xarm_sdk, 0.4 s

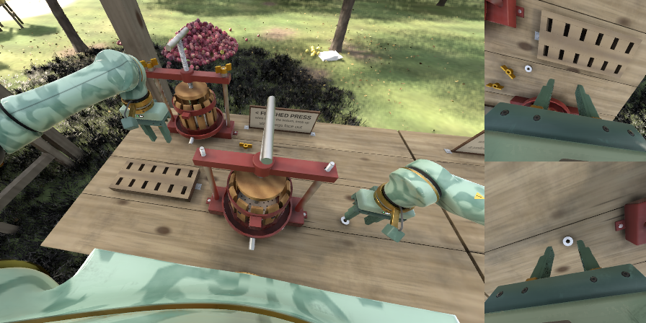R 340 -305 875, -2 1 -100, 9 100 1, 46. L 472 331 979, 0 -1 -100, -1 100 -1, 42. Base. Head 9 54. Camera 137 11 1369, 58 9 -81, 15 -99 0
right.set_servo_cartesian([340.3, -305.5, 875.1, 179.3, -1.2, 175.0])
right.set_gripper_position(353)
left.set_servo_cartesian([471.8, 330.8, 979.3, -179.4, 0.2, -179.2])
left.set_gripper_position(323)
base.move(0.0, 0.0, 0.0)
head.move(8.7, 53.9)

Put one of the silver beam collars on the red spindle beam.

right.set_servo_cartesian([344.5, -298.9, 855.5, 179.2, -0.9, 174.8])
left.set_servo_cartesian([471.4, 330.7, 979.6, -179.4, 0.3, -179.2])
head.move(8.6, 54.0)
